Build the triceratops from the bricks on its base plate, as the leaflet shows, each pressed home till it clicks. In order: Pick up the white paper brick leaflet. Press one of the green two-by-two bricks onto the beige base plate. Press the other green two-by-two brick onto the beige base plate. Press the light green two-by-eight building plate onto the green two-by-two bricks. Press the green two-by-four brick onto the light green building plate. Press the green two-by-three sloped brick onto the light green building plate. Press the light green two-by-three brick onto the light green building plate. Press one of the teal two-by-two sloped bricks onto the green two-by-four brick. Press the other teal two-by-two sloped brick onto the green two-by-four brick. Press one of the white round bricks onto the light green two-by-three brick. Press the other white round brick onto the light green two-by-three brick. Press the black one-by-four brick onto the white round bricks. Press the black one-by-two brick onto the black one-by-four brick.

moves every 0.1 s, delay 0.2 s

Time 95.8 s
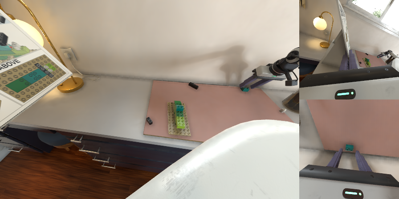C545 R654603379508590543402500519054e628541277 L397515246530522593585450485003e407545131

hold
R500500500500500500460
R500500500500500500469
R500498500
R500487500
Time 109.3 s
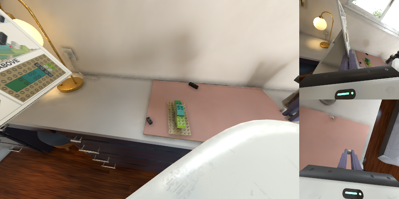C545 R629581306518598500496500400015e626522232 L398515246530522593585450485003e407545131

R437501503500501502500
R436501503500501502500
R437501503e501492555
R439501503499501502500e498500565
R442501503499502502500e495515573
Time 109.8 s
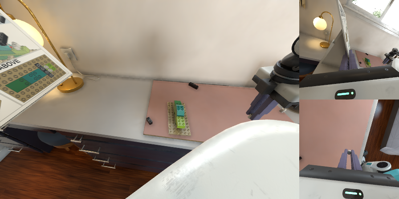C545 R594581308519598499493501400015e629519250 L398515246530522593585450485003e407545131

R446501503e487527578
R456501502500501501500
R473500501
R485500501
R489500501
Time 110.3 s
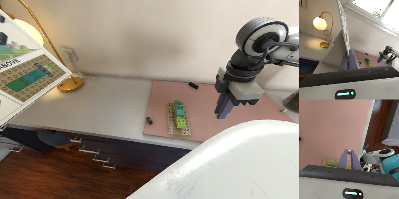C545 R567581309518598499492500400015e624528288 L398515246530522593585450485003e407545131

R490500501
R489500500500500501500
R489501500e491508514
R490500500500500500500e489506515 Le499501501
R490500501
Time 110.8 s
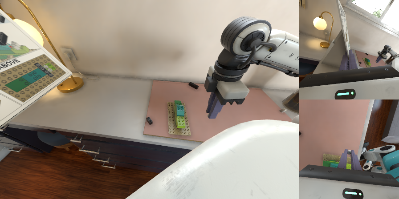C545 R558581310517599498491500400015e618536300 L398515246530522593585450485003e407545131

R490500501
R490500500e492493510 Le500502499
R490500500
R482499501500501500500
R466500502
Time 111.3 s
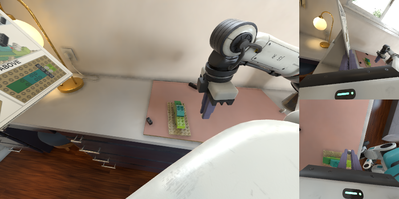C545 R553582310517598498491500400015e613538307 L398515246530522593585450485003e407545131

R459504502e459498535 Le501502500
R468509501e473494521
R483510500e489495508
R494506500
hold
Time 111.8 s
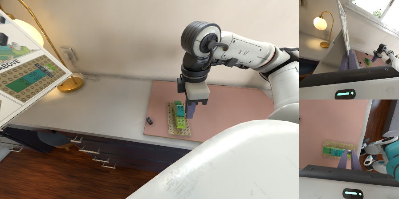C545 R537584311518598498490500400015e597536321 L397515246530522593585450485003e408545131

hold
hold
hold
R500501500500501500500
hold
R500500500500500500500
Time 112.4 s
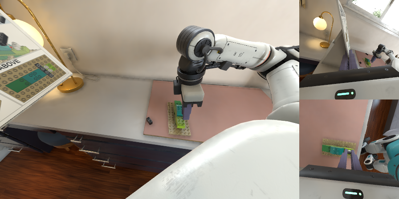C545 R535585311517598498490500400015e596536321 L398515246530522593585450485003e407545131

hold
hold
R501510500
R501518501
R501515501
R500508500
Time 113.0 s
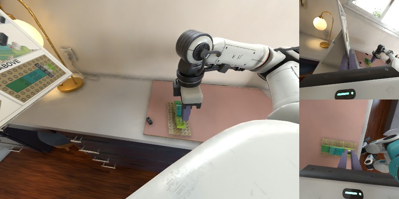C545 R535588311518598498490500401015e597536321 L398515246530522593585450485003e407545131

R500504500
R500502501
R499500501
R499500500
R500500498
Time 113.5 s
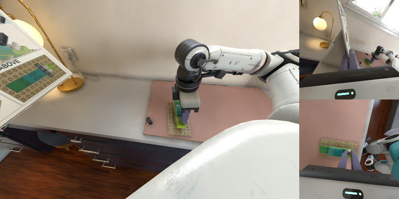C545 R535592311517598498490500401015e597538321 L398515246530522593585450485003e407545131

hold
R502501499
R502501501
R501502502
R499503502
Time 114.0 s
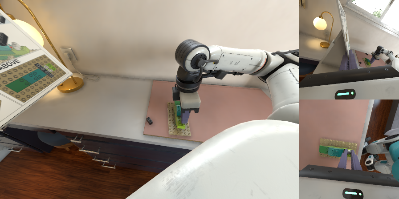C545 R536592311517599498490500401015e598538320 L398515246530522593585450485003e407545131

R499506501
R499508499
hold
hold
hold
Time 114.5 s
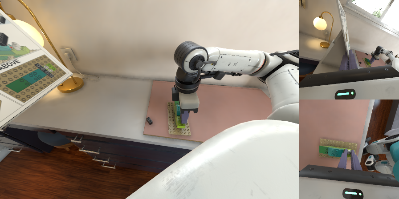C545 R535593312518598499489501401015e597539321 L397515246530522593585450485003e407545132

hold
R500503499
R500501499499500501510
R499500499
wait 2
R500498500
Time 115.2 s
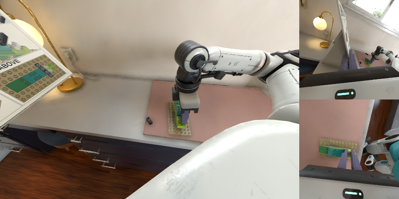C545 R535592311517598498489500401021e597538320 L398515246530522593585450485003e407545131

R501487500
R504477501500500500513
R518479503
R536486506500499499500
R551493508500499498500
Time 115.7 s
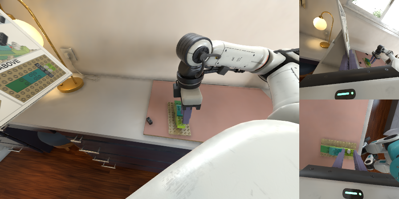C545 R535589311517599498489500401035e598537320 L398515246530522593585450485003e407545131

R559498510500499497500
R562500510500499497500
R563500510500499498500e537501440
R563500510500499498500e527498440
R563501511500499497500e522488440
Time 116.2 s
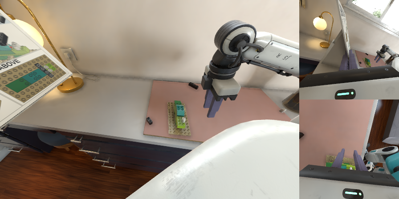C545 R563583316519598498491500400038e620535296 L397515246530522593585450485003e407545131

R563500511500499497500e513476445
R564500511500498497500e506467449
R564500512501498497500e499461456
R564499512501499497500e496469467
R563499512501499497500e497485479
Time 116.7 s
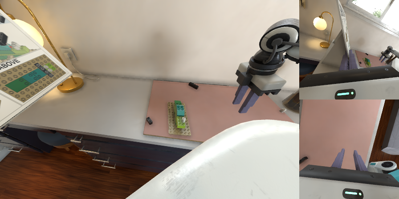C545 R598583321522597497493499400038e630526265 L397515246530522593585450485003e407545131

R563500512501499497500e499496487
R564501512501499497500e500500493
R564501512e500501499
R563501512500498497500e500500504
R563501511e501503509
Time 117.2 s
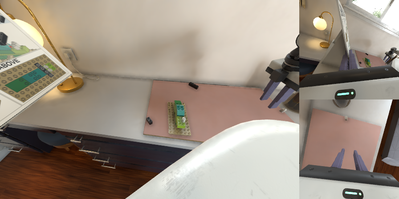C545 R633583326526596498495500400038e629518254 L398515246530522593585450485003e407545131

R561501511500499497500e501505513
R557504511501499497500e501506516
R543513509
R527522506501499498500
R513526504
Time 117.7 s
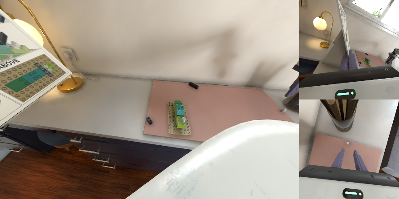C545 R666583332529596499497500400038e629520259 L398515246530522593585450485003e407545131

R503523503
R500513501500500499500
hold
R500501500
hold
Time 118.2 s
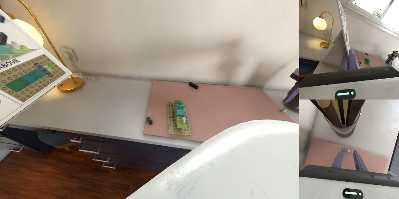C545 R673594333530595499498500400038e629523262 L397515246530522593585450485003e407545131

hold
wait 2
R500511500
R500523501
R500525501
R500520500500500500463
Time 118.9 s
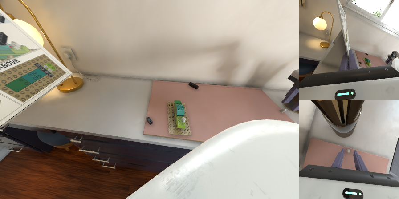C545 R673596333531595499498500400038e630523262 L398515246530522593585450485003e407545131

R499511500e501506500
hold
hold
hold
hold
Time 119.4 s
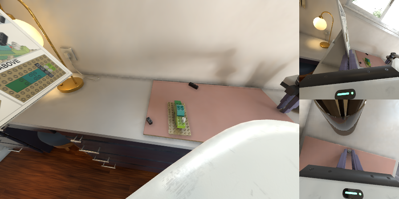C545 R673605333531595499498500400015e630526264 L398515246530522593585450485003e407545131

R501498500
R501488500
R500476500
R499470499
R500469499
R500468500
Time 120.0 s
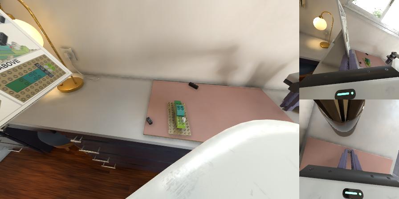C545 R673599333531595500498500400015e630524263 L398515246530522593585450485003e407545131

R497469499
R484477497e499495492
R467486495500501500500e500497488
R453493493e499494485
R444498491e499495487
